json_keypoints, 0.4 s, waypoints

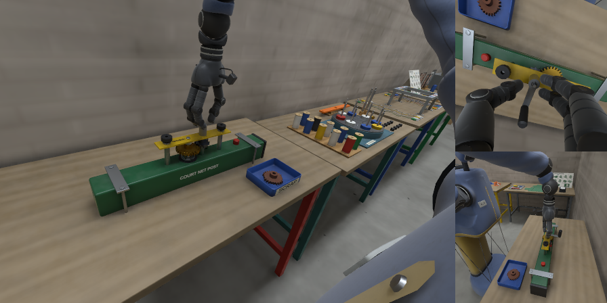R 679 -183 206, 3 1 -100, -26 96 0, 30, tips 0 -27 176, 15 26 178, -15 26 178. Camera 152 163 472, 65 -56 -51, -60 -80 11
{"arm": {"points": [676.1, -184.4, 326.4, 686.0, -207.7, 206.4, 672.7, -159.1, 206.5], "thumb": [0.0, -26.7, 175.9], "index": [15.2, 26.0, 177.7], "middle": [-15.2, 26.2, 177.8]}}

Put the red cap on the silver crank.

{"arm": {"points": [680.3, -250.5, 349.7, 702.3, -266.0, 230.0, 662.5, -234.7, 229.4], "thumb": [0.0, -26.6, 175.9], "index": [15.2, 26.1, 177.7], "middle": [-15.2, 26.8, 177.7]}}
